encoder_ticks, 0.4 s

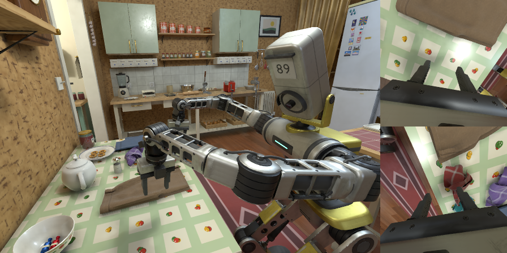R joints 120 62 -113 91 -82 91 -70, 474 -377 882, 10 -7 -99, 99 12 9, 63. L joints 100 10 -89 57 98 -88 -21, 570 25 882, 10 -14 -98, -93 -36 -5, 63. Torso joints 238. Base. Camera 507 560 1268, -11 -94 -31, -99 13 -4
3416,2753,768,3087,1113,3082,1255,63,3191,2158,1033,2693,3168,1051,1805,63,238,0,0,2048

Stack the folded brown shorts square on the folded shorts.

3318,2566,768,2905,1170,3019,1233,66,3127,2106,1056,2636,3181,1167,1740,67,239,0,0,2048
